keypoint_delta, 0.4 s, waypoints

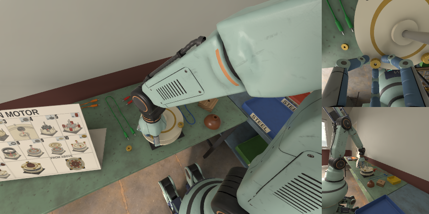R -29 519 224, 0 100 0, 98 0 -22, 34, tips 0 -25 146, 21 13 146, -22 12 147. Base. Head -25 55. Camera 623, 0 82 57, 100 0 0

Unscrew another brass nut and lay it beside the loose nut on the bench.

R500500500511500497489500502t500506500i495497500m507496500 B500500500 E499500
